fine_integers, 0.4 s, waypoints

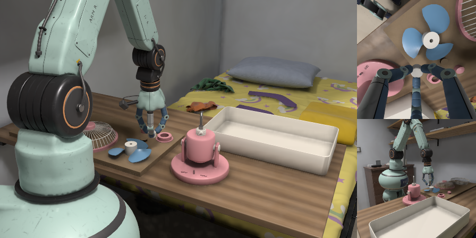R 402 -127 101, 8 0 -100, 99 8 8, 20, tips 0 -17 146, 16 9 146, -16 9 146. Base. Camera -675 -297 628, 91 7 -41, 8 -100 0
40184,-12679,10085,20959,22636,798,2002,0,-1708,14559,1649,933,14582,-1567,887,14583,0,0,0

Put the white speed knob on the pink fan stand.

27225,-22075,10816,23644,19831,586,507,0,-582,14012,100,83,13742,-24,82,13793,-13,-3,1
